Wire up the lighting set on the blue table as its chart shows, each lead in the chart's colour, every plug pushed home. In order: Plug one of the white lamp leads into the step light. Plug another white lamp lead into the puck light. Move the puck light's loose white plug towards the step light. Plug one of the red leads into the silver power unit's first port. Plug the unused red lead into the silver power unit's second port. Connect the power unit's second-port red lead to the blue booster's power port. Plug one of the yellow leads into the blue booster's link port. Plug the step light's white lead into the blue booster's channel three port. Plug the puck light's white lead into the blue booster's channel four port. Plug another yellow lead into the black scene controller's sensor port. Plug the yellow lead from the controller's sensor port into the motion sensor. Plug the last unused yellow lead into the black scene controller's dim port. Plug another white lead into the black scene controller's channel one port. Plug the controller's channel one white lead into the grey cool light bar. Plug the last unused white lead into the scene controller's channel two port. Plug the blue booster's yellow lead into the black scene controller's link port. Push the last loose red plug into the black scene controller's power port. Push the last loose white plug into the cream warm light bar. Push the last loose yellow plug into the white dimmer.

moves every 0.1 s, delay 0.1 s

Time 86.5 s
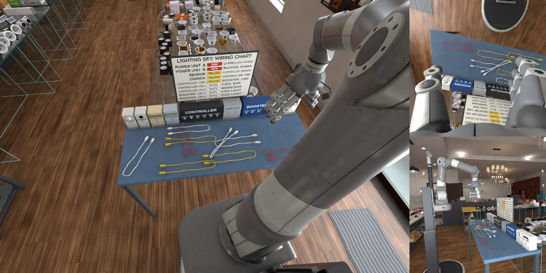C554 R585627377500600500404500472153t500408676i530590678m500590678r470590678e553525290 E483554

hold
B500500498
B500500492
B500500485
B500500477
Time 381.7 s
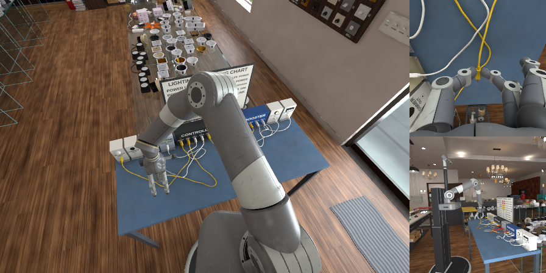C554 R440720353496600493513493401005t500487675i530597675m500515677r470595676e506577340 E505554

R479497510489528500500
R479498510489528501500
R479499511490528503500
R480500511490528504500
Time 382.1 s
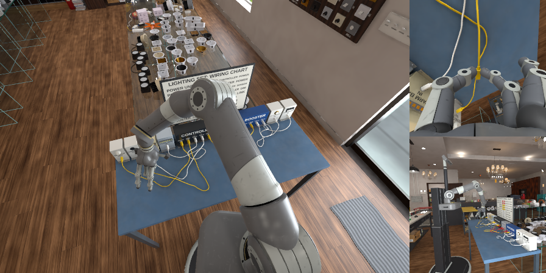C554 R430719357489597479471477407005t500487675i530595676m500515677r470595676e507586344 E505554

R481501510491527505500
R480502510492527506500
R480503510492528507500
R481504509493528508500
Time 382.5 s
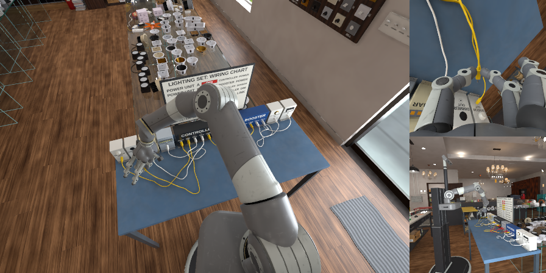C554 R421719361471592475437462432005t500487675i530595676m500515677r470595676e510592347 E505554

R481506509494527509500
R481507508495527510500
R484510508496524509500
R487511508497519507500
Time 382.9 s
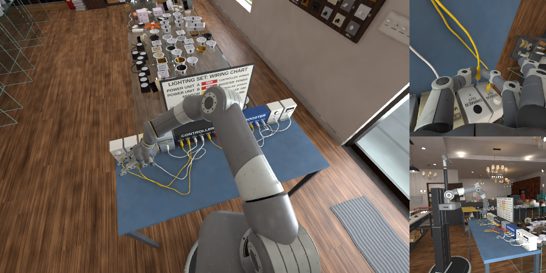C554 R412722366451586483422448465005t500487675i530595676m500515677r470595676e514597350 E505554

R491511506499512505500
R495509503501506503500
R498505501
hold
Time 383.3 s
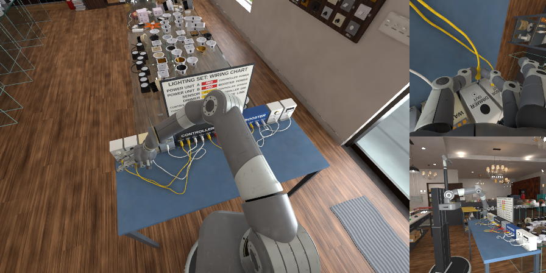C554 R409726368446583488421444475005t500487675i530595676m500515677r470595676e514601351 E505554

hold
hold
Ri500513493m500466482r500513493
Ri500514492r500514493
Ri500514492r500514492
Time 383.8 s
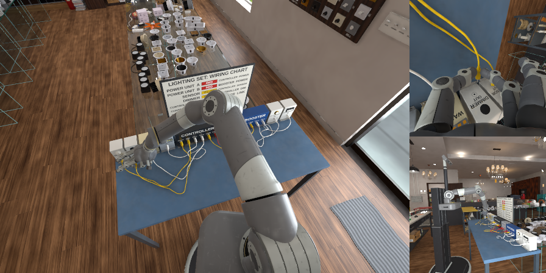C554 R409726368445583488421444475005t500487675i530601673m500515677r470601673e514601351 E505554

Ri500513491r500513491
Ri500513491r500513491
Ri500511492r500512491
Ri500507495r500508494
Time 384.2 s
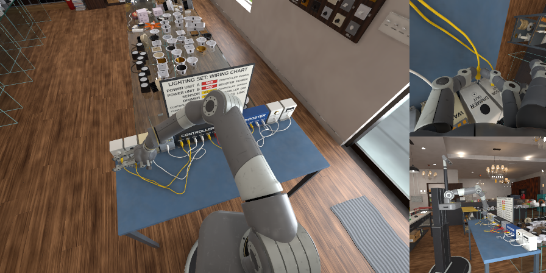C554 R409726368445583488421444475005t500487675i530617662m500515677r470618663e514601351 E505554

Ri500506495r500507494
hold
hold
R498502510502501501500i500502498
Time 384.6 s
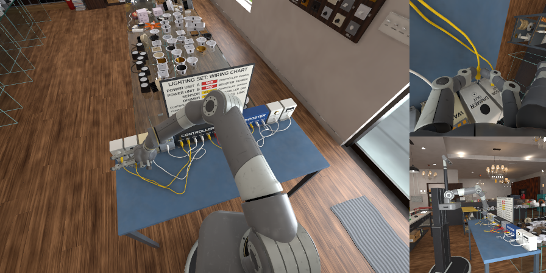C554 R409726368445583488421444475005t500487675i530624657m500515677r470625656e514601351 E505554

R495505519504502502500
R494507522504503503500
R494506521504503503500
R495502517
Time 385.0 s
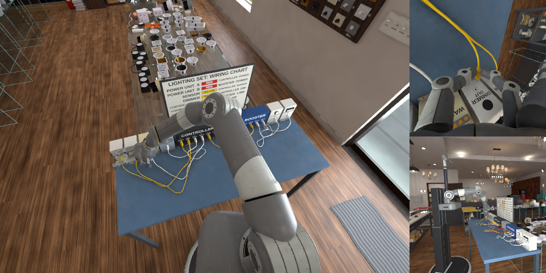C554 R407729376443582494422443475005t500487675i530626656m500515677r470626656e514606352 E505554

R497500511
R498500507
R498500505
R498500506
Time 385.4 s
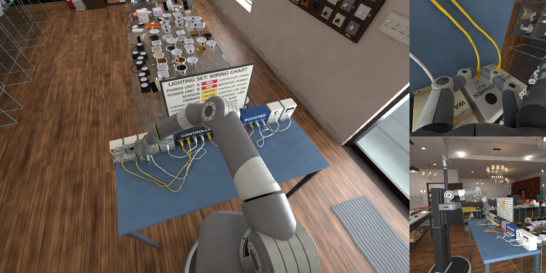C554 R405729381442581496422443474005t500487675i530626656m500515677r470626656e513608352 E505554

R499501506
R499500504501500501500
hold
hold
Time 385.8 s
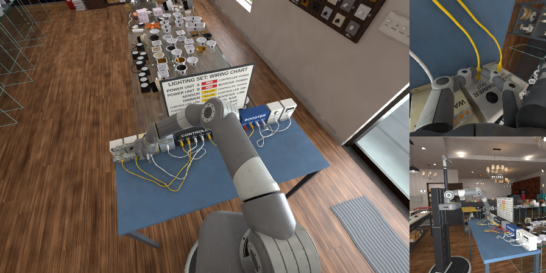C554 R405729382442581496422443474005t500487675i530626655m500515677r470626656e513610352 E505554

hold
R499500507501500500500
R498499512
R498499512502500500500
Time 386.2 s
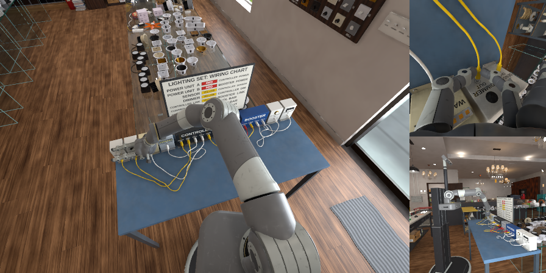C554 R404729383442581496422443474005t500487675i530626655m500515677r470626656e513611352 E505554

R498499512
R498499512502501501500
R498499512
hold
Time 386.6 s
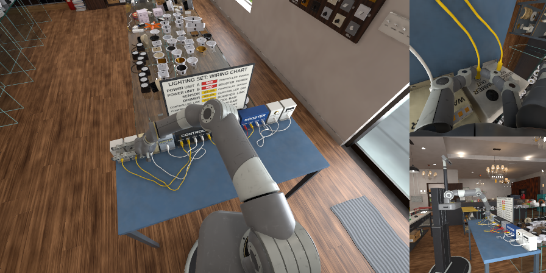C554 R404729385441581497423443473005t500487675i530626655m500515677r470626656e512611352 E505554

hold
R499500505500501500500
R499500503
R500501502500500500500
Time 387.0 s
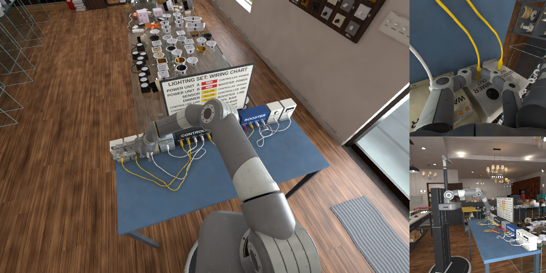C554 R404729385442581496422443474005t500487675i530626655m500515677r470626656e512611352 E505554

hold
hold
R500501502t500511495m500482492
R500501501t500501500m500499500
Rt500498500m500501500
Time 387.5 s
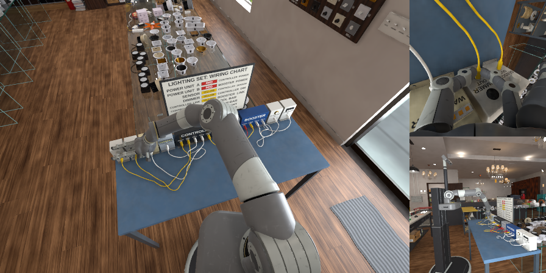C554 R404729384442581496422443474006t500486675i530626655m500516677r470626656e512611352 E505554

Rt500497500m500502500
Rt500496500m500503500
R501500501t500492500m500505500
R504495500t500491500i500499501m500505500r500499501
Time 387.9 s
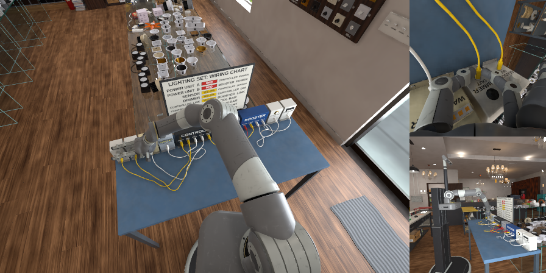C554 R404729384442581497422443474012t500484675i530626655m500519678r470626656e512610352 E505554

R508490497t500490500m500502500
R513485488t500492500
R516482478t500497500
R516478471500499497500t500501500
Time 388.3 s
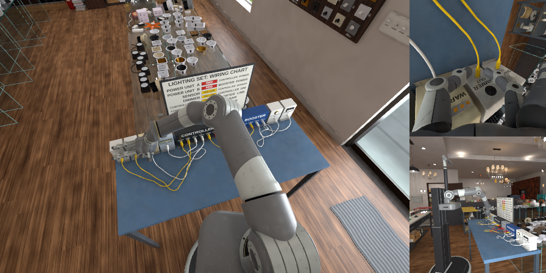C554 R408724381442581497422443474025t500474675i530625656m500522678r470625656e517601352 E505554

R514476466499498494500
R511471467499498490500
R509468470499497487500
R506465472499497487500
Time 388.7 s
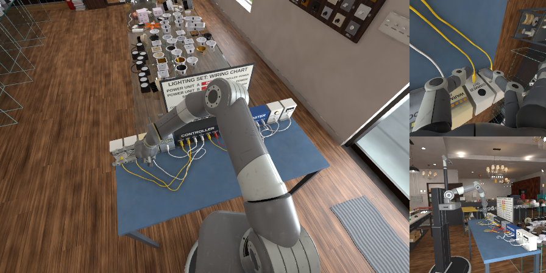C554 R414712367451587495417451472024t500475675i530625656m500522678r470625657e512579343 E505554

R506466472499498486500e473455463
R506467474499498486500e476461463
R505470476498498488500e482470469
R504478483498498491500e488480478
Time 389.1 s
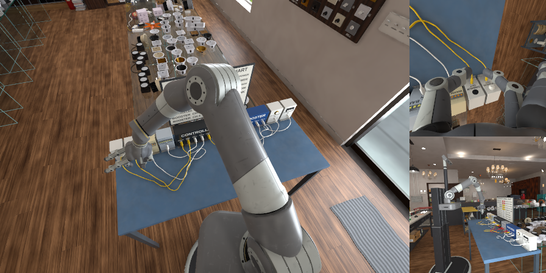C554 R418698355468594493410467470023t500476675i530625656m500522678r470625657e503562329 E505554

R502486490499499494500e492489486
R500493495
R500498498
R500500500500500499500
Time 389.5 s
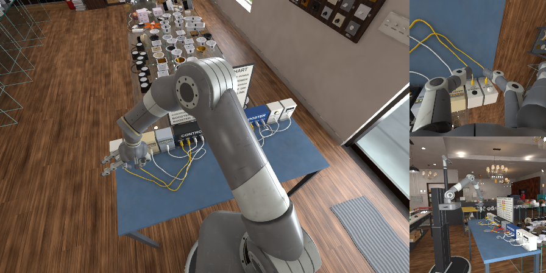C554 R419693351475596492409473469023t500476675i530625656m500522678r470625657e501559325 E505554

hold
hold
hold
hold
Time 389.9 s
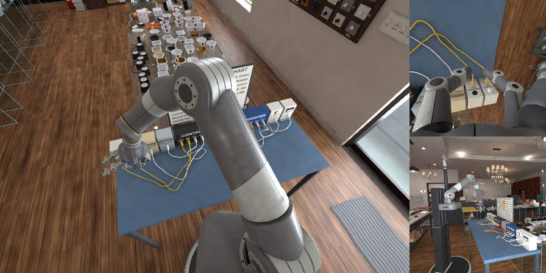C554 R419693351475597492408474469023t500476675i530625656m500522678r470625657e501559325 E505554

hold
hold
hold
hold
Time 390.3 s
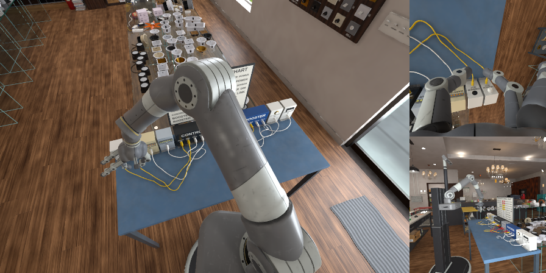C554 R419693351475597492408474469023t500476675i530625656m500522678r470625657e501559325 E505554

hold
hold
hold
hold
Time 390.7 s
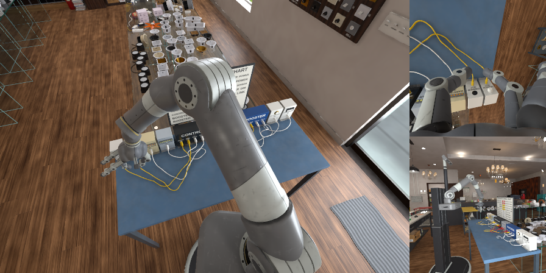C554 R419693351475597492408474469023t500476675i530625656m500522678r470625657e501559325 E505554

done
